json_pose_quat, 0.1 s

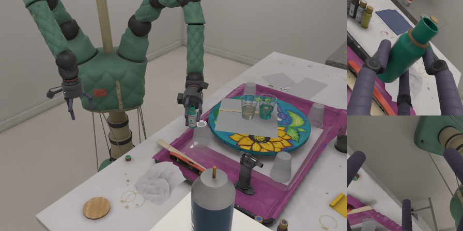R 440 -99 1044, 0 0 -100, -65 -76 0, 100. L 622 369 1096, 96 -20 -18, 5 -55 83, 43. Camera 1641 244 1804, -83 5 -56, 8 100 -3
{"right": {"position": [0.440, -0.099, 1.044], "rotation": [0.000, -0.939, 0.345, 0.002], "gripper": 0.100}, "left": {"position": [0.622, 0.369, 1.096], "rotation": [0.365, 0.706, 0.305, 0.525], "gripper": 0.043}}

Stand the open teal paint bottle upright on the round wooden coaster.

{"left": {"position": [0.656, 0.306, 1.084], "rotation": [0.386, 0.714, 0.282, 0.511], "gripper": 0.038}}
